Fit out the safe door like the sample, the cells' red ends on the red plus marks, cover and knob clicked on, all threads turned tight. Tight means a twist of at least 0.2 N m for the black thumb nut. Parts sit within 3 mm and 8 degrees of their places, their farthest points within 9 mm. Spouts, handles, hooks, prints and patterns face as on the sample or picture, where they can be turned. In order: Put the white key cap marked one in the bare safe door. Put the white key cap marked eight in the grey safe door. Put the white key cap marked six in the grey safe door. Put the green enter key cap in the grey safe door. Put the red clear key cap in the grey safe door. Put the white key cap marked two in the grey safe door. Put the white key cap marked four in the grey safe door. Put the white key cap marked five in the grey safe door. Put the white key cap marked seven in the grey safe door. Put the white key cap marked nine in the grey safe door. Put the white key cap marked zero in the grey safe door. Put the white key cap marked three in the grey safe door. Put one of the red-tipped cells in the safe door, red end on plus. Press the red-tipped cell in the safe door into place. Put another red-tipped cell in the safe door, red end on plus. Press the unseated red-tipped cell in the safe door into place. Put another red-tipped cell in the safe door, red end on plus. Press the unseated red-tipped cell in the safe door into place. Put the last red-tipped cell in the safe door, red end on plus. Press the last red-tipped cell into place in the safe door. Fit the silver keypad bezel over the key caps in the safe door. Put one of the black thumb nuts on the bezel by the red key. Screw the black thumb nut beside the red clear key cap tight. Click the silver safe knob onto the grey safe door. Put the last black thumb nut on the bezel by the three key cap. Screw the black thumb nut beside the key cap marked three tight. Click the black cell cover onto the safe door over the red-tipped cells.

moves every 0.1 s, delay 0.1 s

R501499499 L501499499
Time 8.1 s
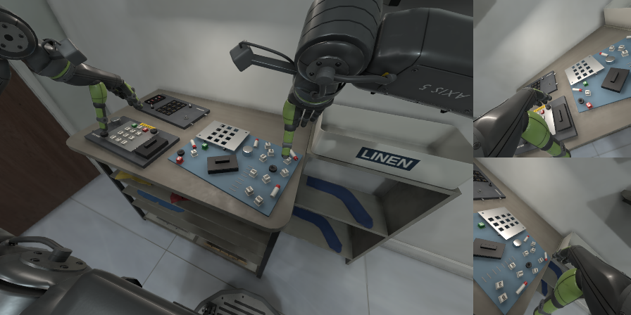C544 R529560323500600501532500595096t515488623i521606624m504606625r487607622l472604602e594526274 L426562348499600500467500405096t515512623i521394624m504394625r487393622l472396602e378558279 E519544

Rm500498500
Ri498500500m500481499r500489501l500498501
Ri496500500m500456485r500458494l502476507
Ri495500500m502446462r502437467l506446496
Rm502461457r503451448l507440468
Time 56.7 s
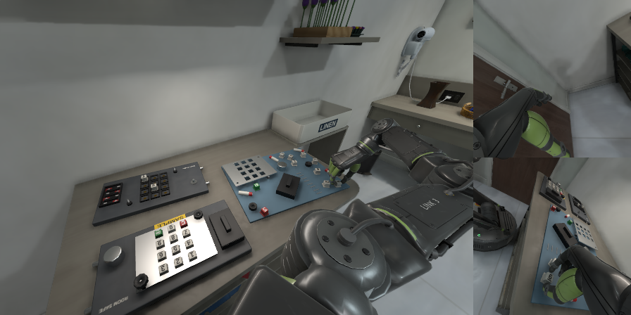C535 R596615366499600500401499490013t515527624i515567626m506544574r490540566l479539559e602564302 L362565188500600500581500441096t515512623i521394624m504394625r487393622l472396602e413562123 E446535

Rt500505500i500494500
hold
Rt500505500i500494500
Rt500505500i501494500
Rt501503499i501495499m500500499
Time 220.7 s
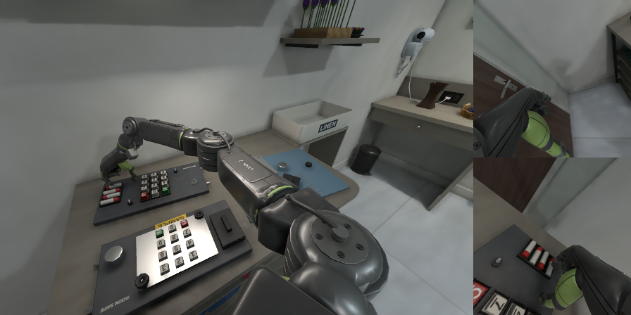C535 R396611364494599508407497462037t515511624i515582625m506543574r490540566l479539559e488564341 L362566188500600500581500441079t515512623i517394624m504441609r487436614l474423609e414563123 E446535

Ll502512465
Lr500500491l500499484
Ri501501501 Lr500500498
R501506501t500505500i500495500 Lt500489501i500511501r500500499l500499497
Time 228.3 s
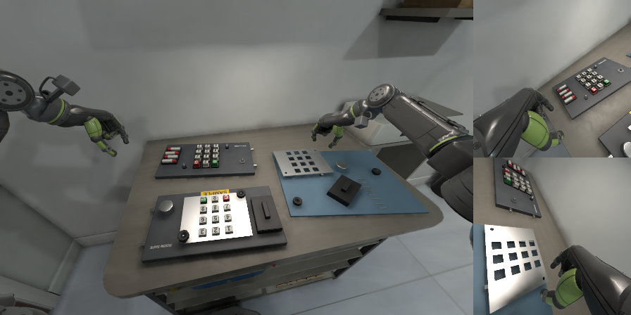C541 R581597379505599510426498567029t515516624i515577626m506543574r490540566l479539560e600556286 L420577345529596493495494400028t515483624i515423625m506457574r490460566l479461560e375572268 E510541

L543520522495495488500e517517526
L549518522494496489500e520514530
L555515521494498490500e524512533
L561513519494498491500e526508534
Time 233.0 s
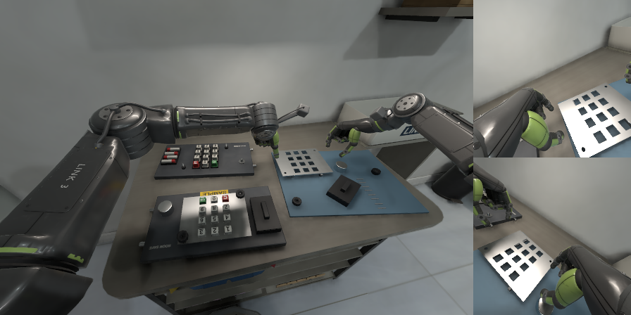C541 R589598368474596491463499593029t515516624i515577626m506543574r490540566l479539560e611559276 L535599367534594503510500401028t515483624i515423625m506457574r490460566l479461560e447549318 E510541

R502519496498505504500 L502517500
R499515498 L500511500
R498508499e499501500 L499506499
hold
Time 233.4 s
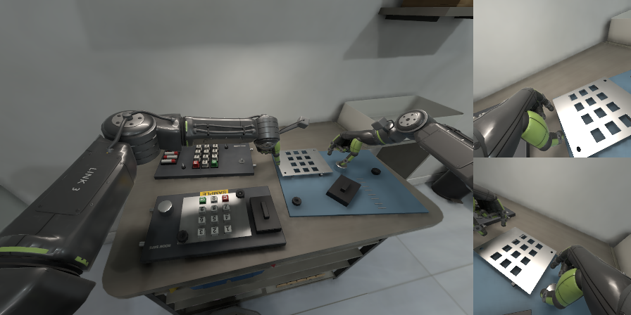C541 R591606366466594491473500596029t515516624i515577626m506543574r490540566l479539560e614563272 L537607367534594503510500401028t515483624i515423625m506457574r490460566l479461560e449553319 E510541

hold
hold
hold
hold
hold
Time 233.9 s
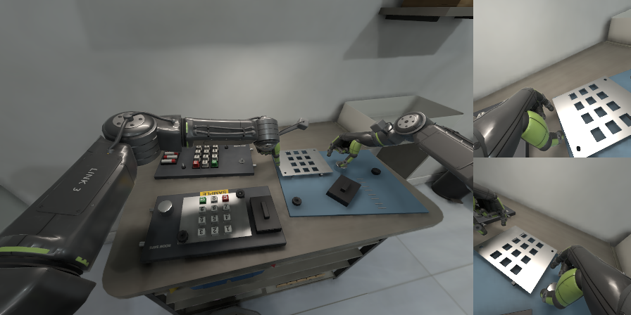C541 R591607366466594491472500596029t515516624i515577626m506543574r490540566l479539560e614563272 L537607367534594503510500401028t515483624i515423625m506457574r490460566l479461560e449553319 E510541

R498499499
R497499500
hold
R498498499
hold
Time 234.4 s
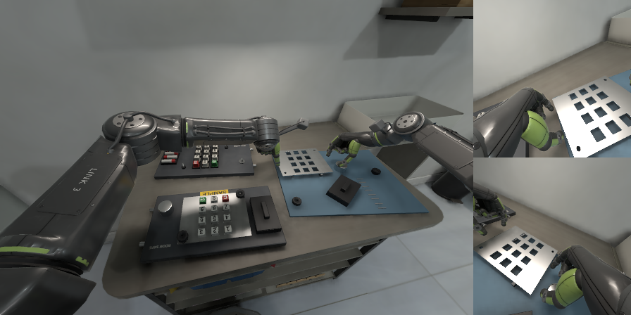C541 R590607366466594491472500596029t515516624i515577626m506543574r490540566l479539560e614563272 L537607367534594503510500401028t515483624i515423625m506457574r490460566l479461560e449553319 E510541

hold
R499500497 L499501497
R499503495 L499503495
R499507496 L499507496
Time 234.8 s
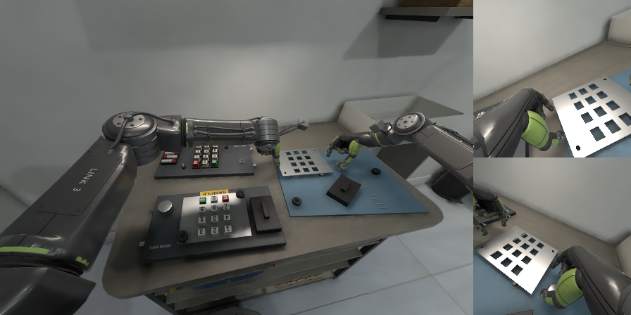C541 R590607365466594491472500596029t515516624i515577626m506543574r490540566l479539560e615563272 L537608367534594503510500401028t515483624i515423625m506457574r490460566l479461560e449553319 E510541

R499510498 L499510498
R499510499 L499511499
R499508499 L499509499
R499504499
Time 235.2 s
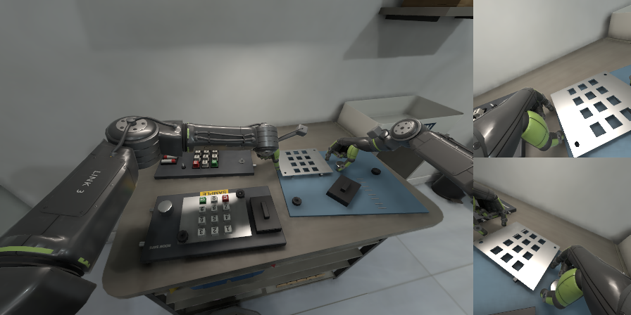C541 R590611365466594491472500596029t515516624i515577626m506543574r490540566l479539560e615565271 L537612366534594503510500401028t515483624i515423625m506457574r490460566l479461560e449556319 E510541

L499501499
hold
hold
R496499499 L502498500
R493499498 L505498500
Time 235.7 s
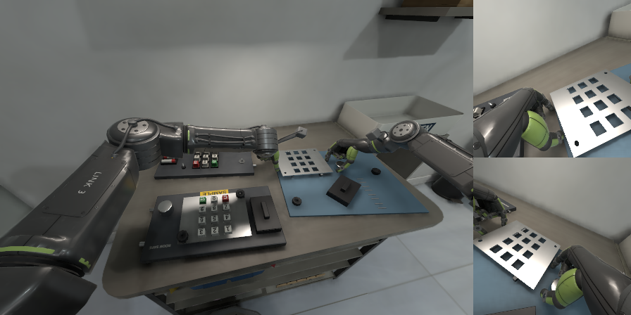C541 R590612365466594491472500596029t515516624i515577626m506543574r490540566l479539560e615566271 L537613366534594503510500401028t515483624i515423625m506457574r490460566l479461560e449557319 E510541

R492499498 L506499500
R492498498 L505499500t500501500
R493497499 L505497499500500499500
R493495499 L504495499t503501500
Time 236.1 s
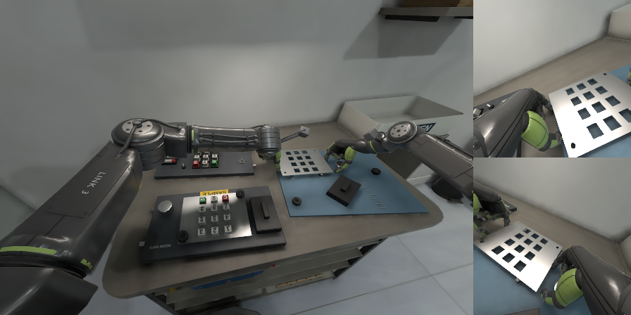C541 R589612365467594491473500596028t515516624i514576625m506543574r490540566l479539560e615566271 L538613367533594504511500401028t512483624i514423625m506457574r490460566l479461560e451557319 E510541

R494489499i502501500 L503489498e504494500
R493483499 L502482498t505501500e503490500
R490479499 L500478498e498487499
R487478499i503502500 L496478498t506501501
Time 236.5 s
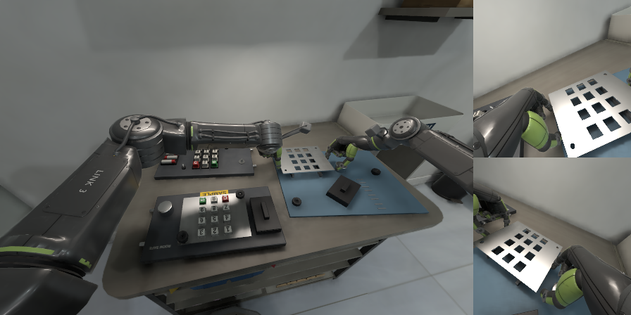C541 R589609365467594491474500597028t515516624i514576625m506543574r490540566l479539560e616564270 L538609367533594503511500401028t512483624i514423625m506457574r490460566l479461560e451555319 E510541

R479479500500499501500 L488480499t507501501
R470483501 L479483501t507501501
R460489501i503502501 L470489501500501499500t508501500
R454493501e492494509 L464493502i502500500
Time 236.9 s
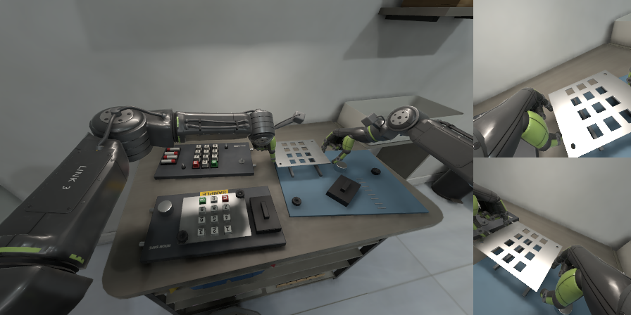C541 R581601365466594491474500597029t515516624i514577625m506543574r490540566l479539560e615561271 L531602368533594504511500401028t513483624i514423625m506457574r490460566l479461560e445550319 E510541

R451496501e490494511 L462496502t508500500
R451497501500499501500e489495512 L462497502500502499500i502500501
R450498501i504500501 L461497502t508500501
R450497501501499501500 L461497502t508500501
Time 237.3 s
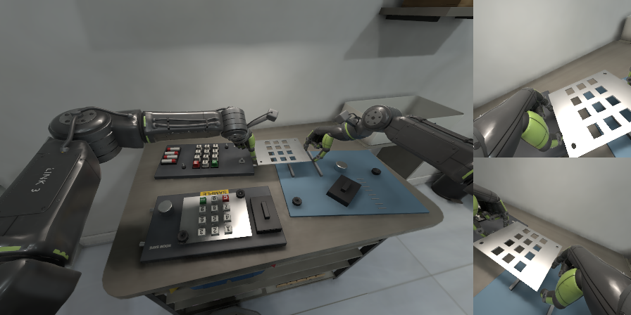C541 R564601366466594491475500597029t515516624i514577625m506543574r490540566l479539560e613558274 L514601369533594503510500400028t514483624i515423626m506457574r490460566l479461560e430550316 E510541

R450498501 L461498502500501499500e467498488
R450498501 L462497502t508500500
R450498500500499500500 L462496502500502499500t508500500
R450497500e476493519 L462497502
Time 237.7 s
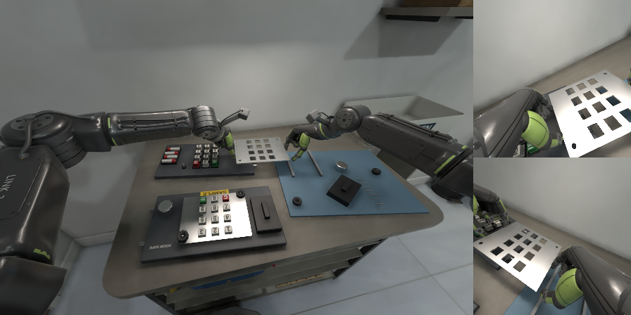C541 R547601368466594492476500597029t515516624i515577626m506543574r490540566l479539560e607557280 L496601371533594503509500400028t514484625i515424626m506457574r490460566l479461560e414550311 E510541

R449497500i503501500e474493519 L462498502t508500500i501499500
R450498500e473495518 L462498502t508499500
R450499500500499501500 L463498502t509499500
R451497500 L463496502501502499500
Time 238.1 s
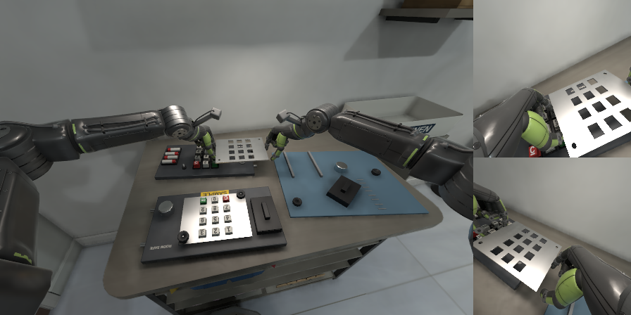C541 R529601369467594492477501597029t515516624i515577625m506543574r490540566l479539560e598554287 L478602373534594502508500400028t514483624i515423626m506457574r490460566l479461560e402551304 E510541

R451497500501499502500 L463497502i501500500
R451498499 L463497502i501500499
R452499499e466496513 L465498502
R455500499500499501500e466497512 L468499502500501499500e487500485
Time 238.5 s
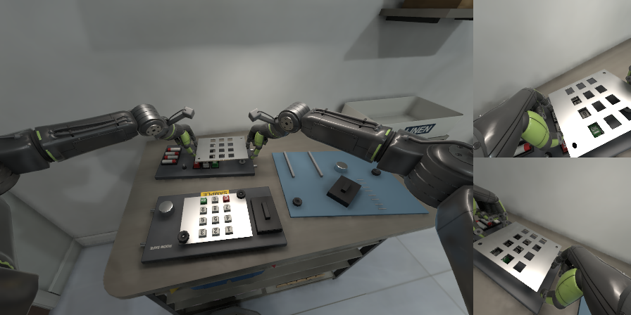C541 R511601370466594492478500598029t515516624i515577625m506543574r490540566l479539560e587554292 L460602374534594502507500400028t515483624i515424625m506457574r490460566l479461560e392553295 E510541

R462502498 L474502502i501499500e491500490
R470505498 L482503501
R480509498 L492508500
R487509497 L499508499i501499501
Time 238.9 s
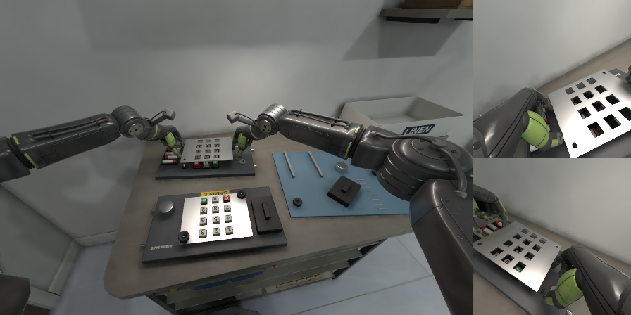C541 R499604371467594492479501598029t515516624i515577625m506543574r490540566l479539560e576553296 L448605375534594502506500400028t515483624i515423625m506457574r490460566l479461560e387554289 E510541

R492505496 L504504499
R493502496 L505501499
hold
hold
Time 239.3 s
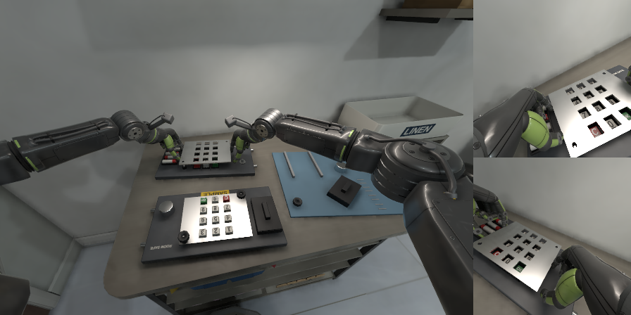C541 R498607371466594492479501598029t515516624i515577625m506543574r490540566l479539560e574555297 L447607375534594502506500400028t515483624i515423625m506457574r490460566l479461560e386555289 E510541

Lt508499499i501500500
R494497496
Ri504500500
R494499495 L506497498501501500500t508500500
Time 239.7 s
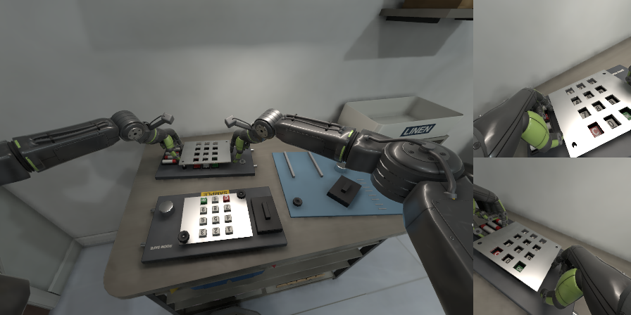C541 R498607371466594492479501598029t515516624i515577625m506543574r490540566l479539560e574555297 L447607375534594502506500400028t515483624i515423625m506457574r490460566l479461560e386556289 E510541

R494500494501499502500 L507498498501502501500
R494502494i503500501 L507500498t508500501
R494503495 L507502498
R494505496 L506505498t508499501
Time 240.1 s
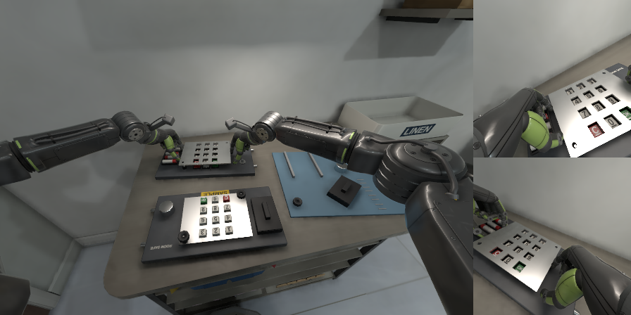C541 R498608370466594493480500598029t515516624i515576625m506543574r490540566l479539560e575555297 L447608375532595502504500400029t515484624i515423625m506457574r490460566l479461560e386556289 E510541

R494506496 L506506499
R494507496 L506506499
R494507496 L506505499
L506503498
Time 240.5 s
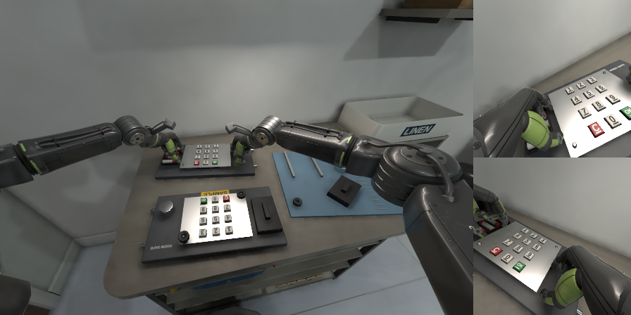C541 R498611370466594493480500598029t515516624i515576626m506543574r490540566l479539560e575557297 L447612375532595502504500400028t515483625i515423625m506457574r490460566l479461560e386557289 E510541

Ri502501500
R493500497
L506500499
Lt507500500i501499501
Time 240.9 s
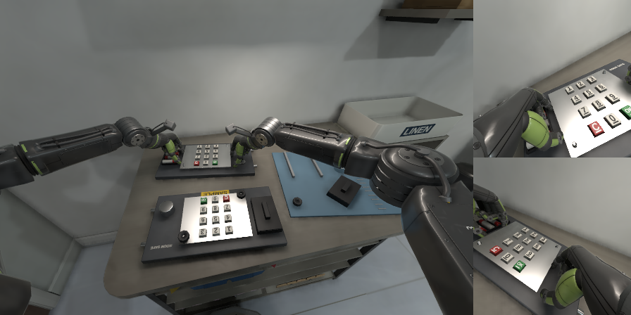C541 R498612371466594493480500598029t515516624i515577625m506543574r490540566l479539560e575558297 L447612375532595502504500400028t515483625i515423625m506457574r490460566l479461560e386557289 E510541

R495500496i503501501 L505500499
R497499498500499501500t500501501 L502499499
R500497499500500500500 L497499499
R502497499 L496498499
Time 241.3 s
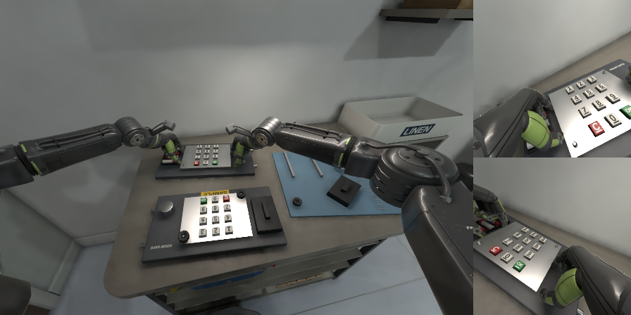C541 R498612371465594493481500598029t516516625i516577626m506543574r490540566l479539560e575558297 L447612375533594502504500400028t517483625i516423626m506457574r490460566l479461560e386557289 E510541

R503496499i501501500 L496497499
R503491499t500500499 L497491498t502499499i499500499
R503485498 L497485499t499499499
R504479498i498499499 L497479499t495500500
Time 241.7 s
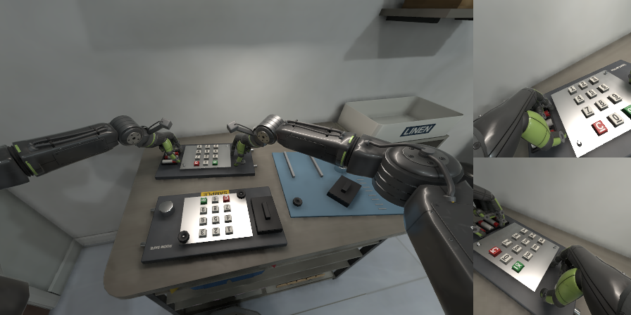C541 R499609371466594493480500598029t515517625i517578626m506543574r490540566l479539560e576557296 L445610375533594502504500400028t521483624i516423626m506457574r490460566l479461560e385557288 E510541

R504477499 L498477499t494501500
R503484500 L499484499
R502494499 L500494499t498500500
hold
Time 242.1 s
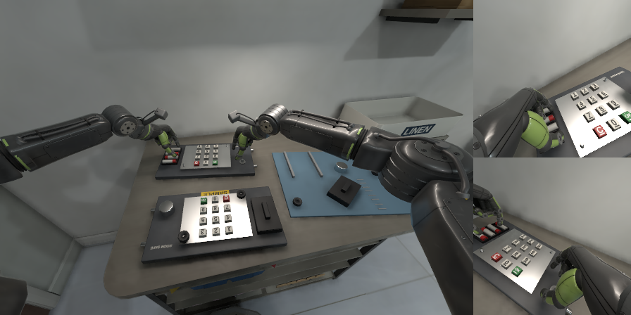C541 R500602371466594493480500598028t515517624i515577625m506543574r490540566l479539560e577554296 L444603375533594502504500400029t515483624i515423625m506457574r490460566l479461560e385555287 E510541

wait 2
L501498498
R503499499e499496500 L502498498
Re500497500 L502498499e502497501
hold
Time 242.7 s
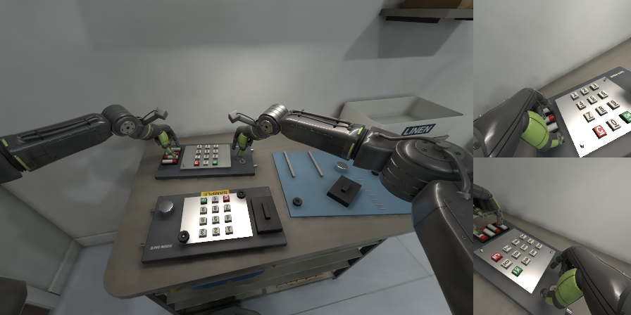C541 R500602371466594493480500598028t515517624i515577625m506543574r490540566l479539560e577553296 L444603375533594502504500400028t515483624i515423625m506457574r490460566l479461560e385555287 E510541

hold
hold
L501497499
L501494499
L501489499
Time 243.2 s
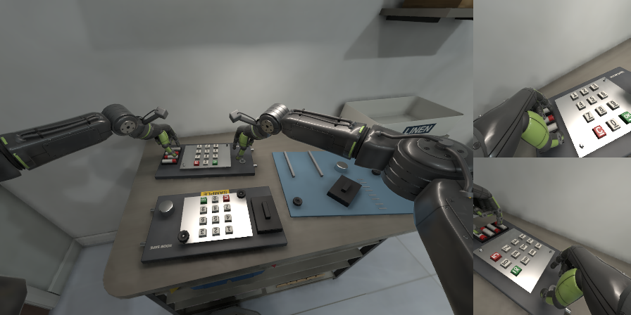C541 R501602371466594493480500598028t515517624i515577625m506543574r490540566l479539560e577552296 L444602375533594502504500400028t515483624i515423625m506457574r490460566l479461560e385554287 E510541

R501499498 L501487499
L500488499
L500491499
L501494499
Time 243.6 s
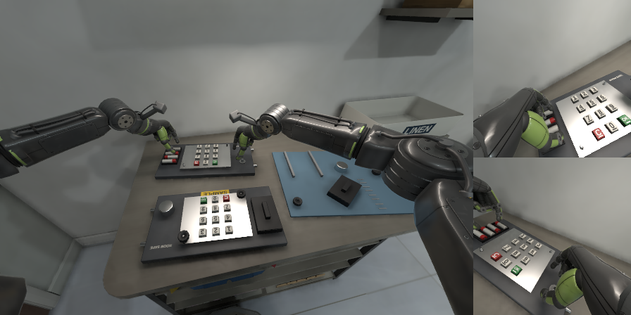C541 R501602370466594493480500598028t515517624i515577625m506543574r490540566l479539560e578552296 L444598375533594502504500400028t515483624i515423625m506457574r490460566l479461560e385553287 E510541

hold
L501498499
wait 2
Lt500503501i500496501m500500505
Lt500512502i503486502m499496522
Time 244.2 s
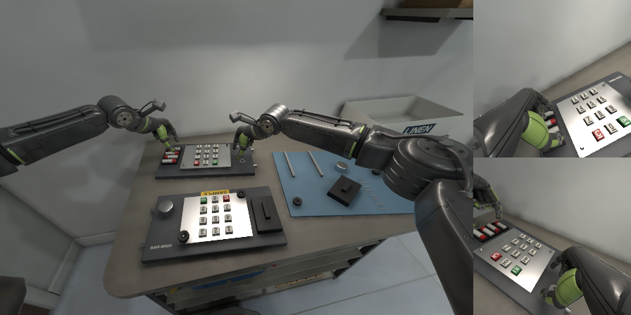C541 R501602370466594493480500598028t515517624i515577625m506543574r490540566l479539560e578552296 L444597375533594502504500400028t515483624i515423625m506457574r490460566l479461560e385553287 E510541

Lt500521500i505481501m498475542
Lt500523498i506478498m499451542
Lt500517497i506485497m500451526
Lm502466507
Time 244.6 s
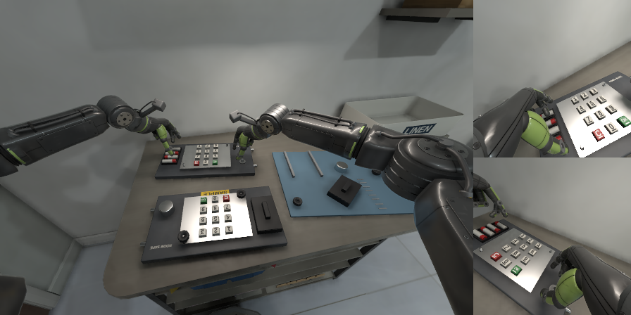C541 R501602370466594493480500598028t515517624i515577625m506543574r490540566l479539560e578552296 L444597375533594502504500400082t515507624i521399626m504421623r490460566l479461560e385553287 E510541

Lm502481500
hold
hold
Lm500499500
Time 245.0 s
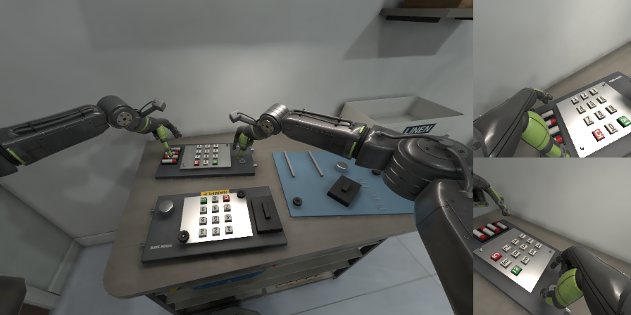C541 R501602370466594493480500598028t515517624i515577625m506543574r490540566l479539560e578552296 L444597375533594502504500400096t515512623i524394624m507394625r490460566l479461560e385553287 E510541

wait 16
R500492499 Lt500489501i500508501m500507500
R501484499 L503499498t500483501i500514501m500513500
R503469497 L508498495500501501500t500484501i500513500m500513500
R507458494501501500500 L517498491500503502500t500486500i500511500m500512500
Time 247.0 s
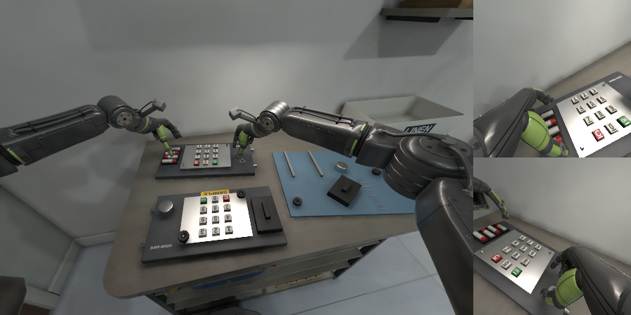C541 R500599370466594493480500598028t515517624i515577625m506543574r490540566l479539560e578551296 L444597375533594502504500400085t515502624i524403626m507401625r490460566l479461560e385553287 E510541

R515450488501502499500e513471491 L531498485500506503500t500487500i500512500m500512500
R526449480500503498500e522468486 L545499479500509504500t500488500i500513500m500512500
R539448471500503496500e533468478 L556498474500511505500t500489500i500512500m500512500
R548450463500504496500e541470470 L563498470501513505500t500497500i500505500m500511500
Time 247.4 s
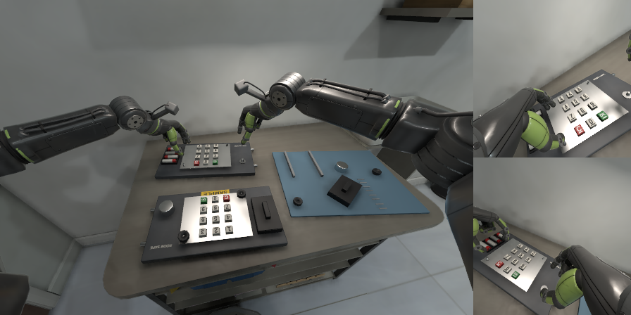C541 R507580366467594495483499599028t515517624i515577625m506543574r490540566l479539560e584540291 L456597369529596499496500400052t515485624i524419625m506417625r490460566l479461560e388552290 E510541

R554458459500505495500e544475465 L566499468501513506500t500498500i500505500m500505500e527490525
R556468457500506495500e544482461 L566499468501513506500t500498500i500504500m500504500e533488528
R557482456500505495500e543491459 L566498469501513506500t500497500i500503500e538489529
R557494456499505494500e542499457 L565499469501513506500t501490498i499505499m500506499r500500499l500500499e544490528
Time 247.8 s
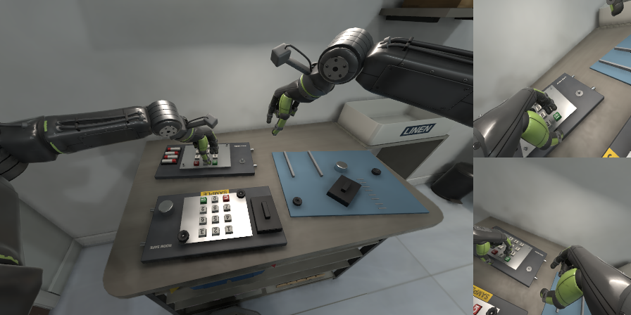C541 R528562350473596499490499600028t515517624i515577625m506543574r490540566l479539560e603529277 L483597357520598496477501403038t515480624i524428625m506427625r490460566l479461560e398547301 E510541

R557499456499505494500e539504456 L566498469502513505500t500499500i500501500m500501500r499500500l500501500e549489527
R557500457499506494500e537508453 L566499468502513505500i500499500e554490524
R556500457499506494500e533512451 L565499468503513505500e558491521
R556500456499505494500e529516450 L564499469503513505500e561492516
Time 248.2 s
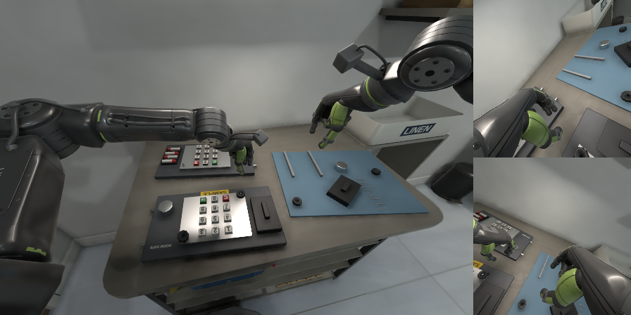C541 R553561332481598501499499600028t515517624i515577625m506543574r490540566l479539560e620530257 L511597343511599495459500409031t515476624i524430625m506430625r490460566l479461560e419543312 E510541

R556499456499505494500e526519448 L562499469503513505500m500499500e562493510
R556500457499505495500e521522448 L558501471503512504500e559496505
R555500457499505494500 L547508476503510503500e550502502
R554499457498505494500 L534516482502507502500e537508501
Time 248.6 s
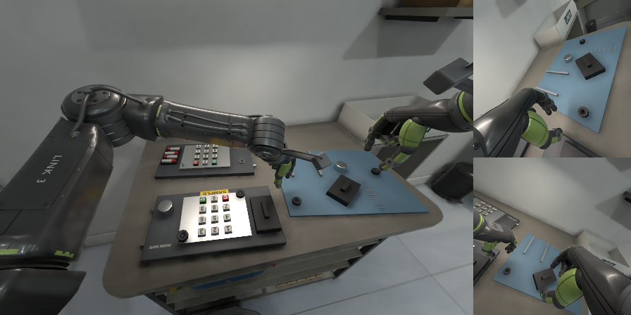C541 R577561313489599502507499600028t515517624i515577625m506543574r490540566l479539560e630538235 L537597331502600498442500418034t515478624i524429625m506429625r490460566l479461560e445540317 E510541

R552499459498506494500 L519522489501504501500e524512501
R549499462498505495500 L509523495501502500500e514511501
R541500468498504495500 L502517498e506509501
R531500476499503496500 L499509499
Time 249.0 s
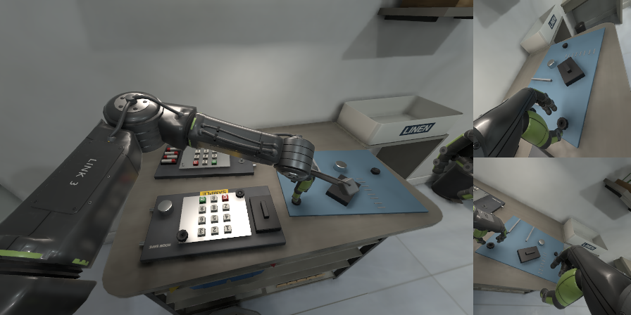C541 R600561296496600501515500599028t515517624i515577625m506543574r490540566l479539560e634550215 L547606326499600500436500423034t515478624i524429625m507428625r490460566l479461560e456544318 E510541

R518499485 L498503500
R508499493499501499500
R502499498
hold
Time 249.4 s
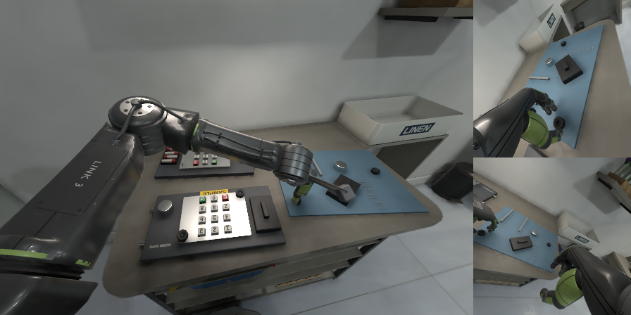C541 R609561289499600500518500598028t515517624i515577625m506543574r490540566l479539560e633555209 L547609326500600501436500423034t515478624i524429625m507428625r490460566l479461560e456545318 E510541

hold
R499499499
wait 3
R497499500 L498499500
hold
